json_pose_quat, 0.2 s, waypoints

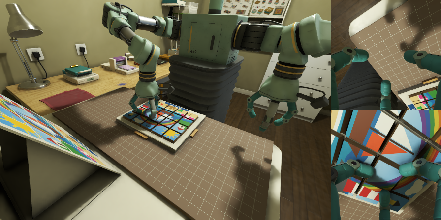R 475 -15 39, 1 0 -100, 100 7 1, 45, tips 0 -29 133, 28 14 132, -28 14 132. L 352 368 117, -2 0 -100, 100 7 -2, 61, tips 0 39 140, 33 -19 140, -33 -19 140. Base. Camera 845 359 377, -68 -52 -52, -63 78 4
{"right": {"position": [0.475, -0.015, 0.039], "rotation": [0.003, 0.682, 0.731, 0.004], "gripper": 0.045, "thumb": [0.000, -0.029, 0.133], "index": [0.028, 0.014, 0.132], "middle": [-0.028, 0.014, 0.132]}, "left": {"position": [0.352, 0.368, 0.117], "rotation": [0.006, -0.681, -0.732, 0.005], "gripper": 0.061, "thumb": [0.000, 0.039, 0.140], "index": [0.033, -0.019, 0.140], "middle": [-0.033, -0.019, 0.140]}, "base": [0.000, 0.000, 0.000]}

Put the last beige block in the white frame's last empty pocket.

{"right": {"position": [0.475, -0.016, 0.037], "gripper": 0.030, "thumb": [0.000, -0.024, 0.130], "index": [0.016, 0.009, 0.127], "middle": [-0.015, 0.010, 0.126]}, "left": {"index": [0.034, -0.018, 0.141], "middle": [-0.034, -0.019, 0.140]}}
